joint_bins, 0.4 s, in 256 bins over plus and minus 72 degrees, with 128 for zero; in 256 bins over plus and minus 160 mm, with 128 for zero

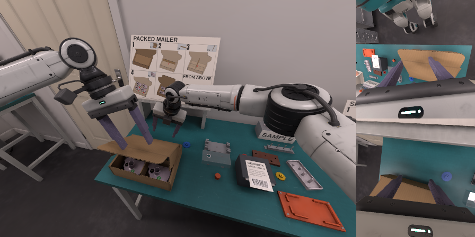R joints 93 0 -106 57 -82 59 68, 598 72 114, 22 24 -95, -16 -95 -27, 90. L joints 92 46 -78 100 114 -93 53, 416 136 250, -18 -33 -93, 6 94 -35, 86. Torso joints 383. Base. Head 0 39. Camera 155 1 562, 77 1 -64, 1 -100 0

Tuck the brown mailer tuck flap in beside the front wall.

128 128 128 128 128 128 128 179 127 135 130 140 137 123 134 172 128 128 128 128 128 128
